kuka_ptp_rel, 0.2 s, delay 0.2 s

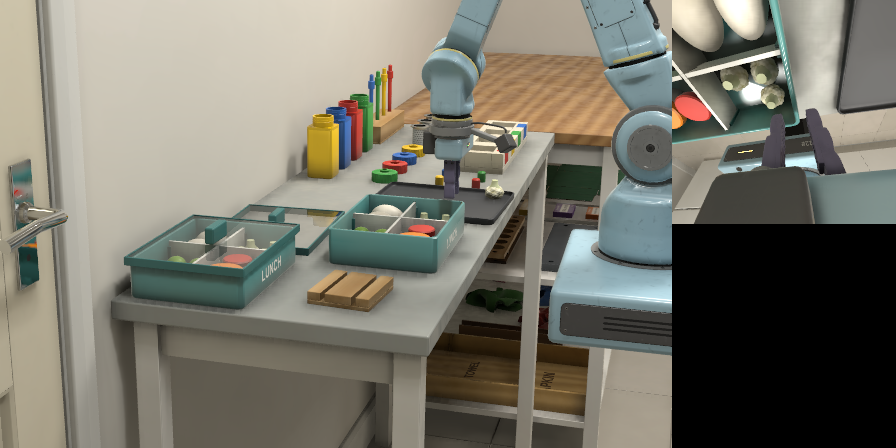R joints 7 18 2 141 -6 25 -11, 371 -29 77, -1 1 -100, -2 -100 -1, 23. Torso joints 521. Base. Camera 54 1686 516, 27 -92 -28, -96 -28 0

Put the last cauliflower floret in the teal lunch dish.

PTP_REL {A1 7.85, A2 0.47, A3 -0.38, A4 -1.02, A5 -0.23, A6 -0.07, A7 -7.97}
GRIP(24.8)
